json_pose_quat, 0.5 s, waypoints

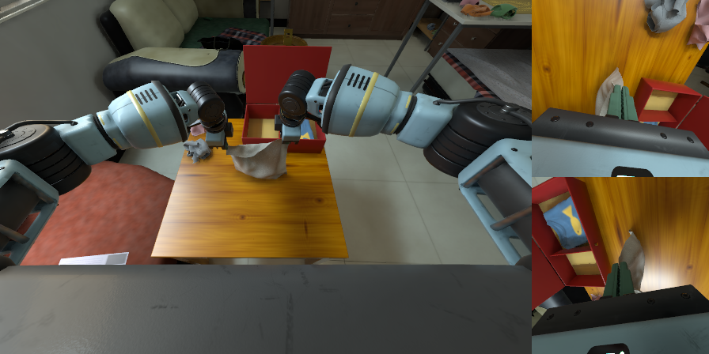R 628 -69 780, 26 1 -97, -97 1 -26, 2. L 634 146 744, 21 0 -98, 98 -2 21, 2. Base. Head 0 58. Camera 207 0 1218, 53 0 -85, 0 -100 0
{"right": {"position": [0.628, -0.069, 0.780], "rotation": [0.097, -0.696, 0.705, -0.089], "gripper": 0.002}, "left": {"position": [0.634, 0.146, 0.744], "rotation": [0.075, 0.709, 0.697, 0.073], "gripper": 0.002}, "base": [0.000, 0.000, 0.000], "head": [-0.001, 1.014]}

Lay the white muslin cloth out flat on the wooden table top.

{"right": {"position": [0.485, -0.070, 0.646], "rotation": [0.160, -0.682, 0.695, -0.161], "gripper": 0.005}, "left": {"position": [0.502, 0.147, 0.636], "rotation": [-0.010, 0.711, 0.703, -0.011]}}
